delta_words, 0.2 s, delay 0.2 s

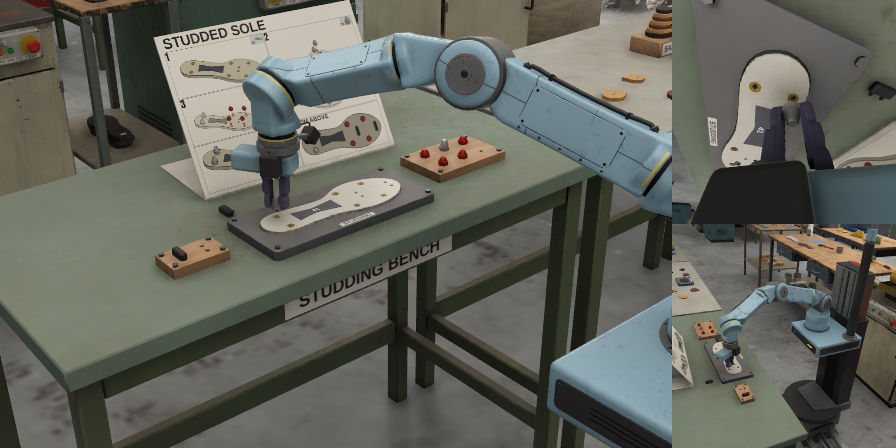R -108 675 1421, 0 100 0, -94 0 34, 15. Base. Camera 1608, -1 45 89, 100 3 0

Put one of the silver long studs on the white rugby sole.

R left 2 down 10 away 2 tipaway 0 close 15 B500500500
